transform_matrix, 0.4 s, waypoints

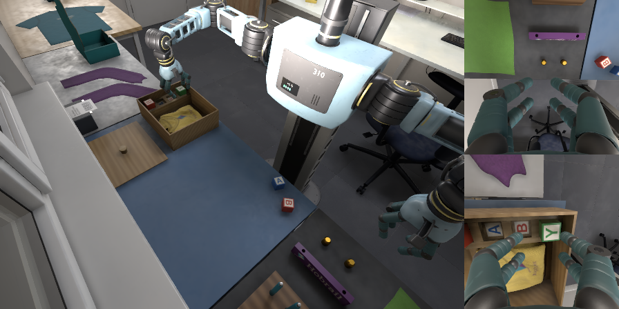R 265 -466 98, -20 2 -98, -97 10 20, 55, tips 19 -36 131, 19 36 131, -19 36 131, -19 -36 131. L 348 406 222, 1 0 -100, -11 -99 0, 26, tips 19 21 131, 19 -21 131, -19 -21 131, -19 21 131. Base. Camera 741 259 716, -48 -41 -78, -69 73 4
right matrix: -0.099 -0.975 -0.200 0.265 -0.995 0.097 0.019 -0.466 0.001 0.201 -0.980 0.098; gripper: 0.055; thumb: 0.019 -0.036 0.131; index: 0.019 0.036 0.131; middle: -0.019 0.036 0.131; ring: -0.019 -0.036 0.131
left matrix: 0.994 -0.112 0.007 0.348 -0.112 -0.994 -0.003 0.406 0.007 0.003 -1.000 0.222; gripper: 0.026; thumb: 0.019 0.021 0.131; index: 0.019 -0.021 0.131; middle: -0.019 -0.021 0.131; ring: -0.019 0.021 0.131
base: 0.000 0.000 0.000

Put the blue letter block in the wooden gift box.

right matrix: 0.366 -0.913 -0.181 0.270 -0.927 -0.376 0.019 -0.461 -0.085 0.161 -0.983 0.120; gripper: 0.056; index: 0.019 0.037 0.131; middle: -0.019 0.037 0.131
left matrix: 0.994 -0.112 0.007 0.348 -0.112 -0.994 -0.004 0.405 0.007 0.003 -1.000 0.222; thumb: 0.019 0.020 0.131; index: 0.019 -0.021 0.132; middle: -0.019 -0.021 0.132
